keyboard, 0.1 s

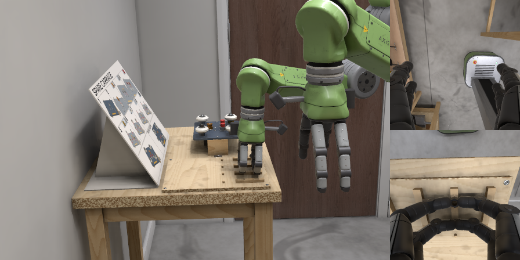R 115 501 1211, -8 100 0, -2 0 -100, 7, tips 18 -12 130, 18 11 130, -18 5 127, -18 -6 127. L 203 327 799, 0 100 0, 1 0 100, 126, tips 18 74 147, 18 -74 147, -18 -74 147, -18 74 147. Base. Camera 1336, -1 30 95, 100 5 0

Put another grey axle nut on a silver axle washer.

R> a2 r6 w8 q4 x7 index 0 2 1 middle 0 2 1 ring 0 -1 1
